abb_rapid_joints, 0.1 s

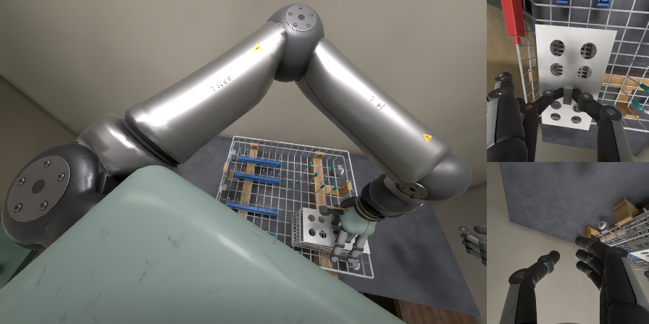R joints 114 98 -115 107 -55 18 -43, 494 -451 267, 46 45 -77, -81 57 -16, 25, tips 0 -22 145, 23 20 147, 0 21 146, -23 20 147. L joints 104 -12 -105 99 -66 15 45, 339 -153 212, -9 -3 -99, 92 39 -10, 8, tips 0 14 144, 23 -89 140, 0 -12 146, -23 -82 144. Torso joints 851. Base. Camera 112 33 733, 45 29 -85, 54 -84 0
T_ROB_R: MoveAbsJ [114.1,97.6,-115.4,107.4,-55.2,18.0,-43.4], vmax, fine, tool0;
T_ROB_R: g_MoveTo 25.0;
T_ROB_R: Set_thumb [0.0,-22.0,144.9];
T_ROB_R: Set_index [23.0,20.3,146.6];
T_ROB_R: Set_middle [0.0,20.6,146.3];
T_ROB_R: Set_ring [-23.0,20.4,146.5];
T_ROB_L: MoveAbsJ [104.5,-12.4,-105.2,98.8,-65.9,15.4,45.0], vmax, fine, tool0;
T_ROB_L: g_MoveTo 8.4;
T_ROB_L: Set_thumb [0.0,14.3,144.2];
T_ROB_L: Set_index [23.0,-88.9,140.1];
T_ROB_L: Set_middle [0.0,-11.8,146.4];
T_ROB_L: Set_ring [-23.0,-81.6,144.0];
Set_torso [850.6];
Set_base [0.0,0.0,0.0];

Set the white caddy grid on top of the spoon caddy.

T_ROB_R: Set_index [23.0,21.1,146.4];
T_ROB_R: Set_middle [0.0,20.4,146.3];
T_ROB_R: Set_ring [-23.0,20.6,146.6];
T_ROB_L: MoveAbsJ [104.1,-11.8,-105.5,99.7,-65.7,14.7,45.2], vmax, fine, tool0;
T_ROB_L: g_MoveTo 0.0;
T_ROB_L: Set_thumb [0.0,3.5,139.9];
T_ROB_L: Set_index [23.0,-89.5,139.8];
T_ROB_L: Set_middle [0.0,8.0,137.1];
T_ROB_L: Set_ring [-23.0,-81.5,144.1];
Set_base [0.1,0.0,0.0];
